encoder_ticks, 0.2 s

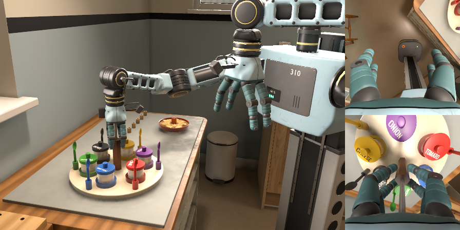R joints 66 31 -49 67 -121 106 125, 586 -259 133, 0 0 -100, 19 98 0, 18, tips 19 -17 131, 19 17 131, -19 17 131, -19 -17 131. L joints 143 37 -119 105 -49 88 -34, 411 140 335, 0 0 -100, 0 -100 0, 112, tips 19 66 131, 19 -66 131, -19 -66 131, -19 66 131. Torso joints 662. Base. Camera 864 659 561, -44 -83 -33, -89 46 2
2795,2399,1495,2813,666,3249,3471,18,19,-17,131,19,17,131,-19,17,131,-19,-17,131,3678,2469,694,3244,1487,3047,1665,112,19,66,131,19,-66,131,-19,-66,131,-19,66,131,662,0,0,2048

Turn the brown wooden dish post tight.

2820,2412,1446,2810,704,3233,3078,18,19,-17,131,19,17,131,-19,18,131,-19,-17,131,3678,2469,694,3244,1487,3047,1664,112,19,66,131,19,-66,131,-19,-66,131,-19,66,131,662,0,0,2048
